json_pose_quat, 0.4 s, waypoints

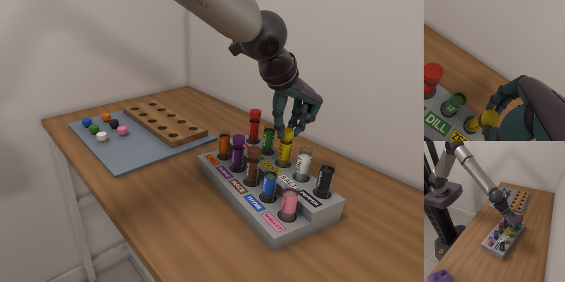R 690 -95 142, 0 0 -100, 99 -10 0, 19, tips 15 27 124, 23 61 125, 6 61 125, -10 43 56, -22 42 51. Base. Camera 184 -438 435, 57 67 -48, 77 -64 2
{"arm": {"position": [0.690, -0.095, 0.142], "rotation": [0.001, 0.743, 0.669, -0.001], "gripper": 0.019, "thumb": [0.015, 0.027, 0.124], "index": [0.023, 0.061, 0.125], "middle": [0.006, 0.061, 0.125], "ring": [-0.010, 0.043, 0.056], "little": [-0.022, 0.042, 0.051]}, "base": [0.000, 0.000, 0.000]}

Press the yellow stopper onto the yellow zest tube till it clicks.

{"arm": {"position": [0.690, -0.095, 0.138], "gripper": 0.003, "thumb": [0.018, 0.063, 0.109], "index": [0.021, 0.043, 0.118], "middle": [0.005, 0.042, 0.115], "ring": [-0.010, 0.042, 0.056], "little": [-0.021, 0.042, 0.051]}}
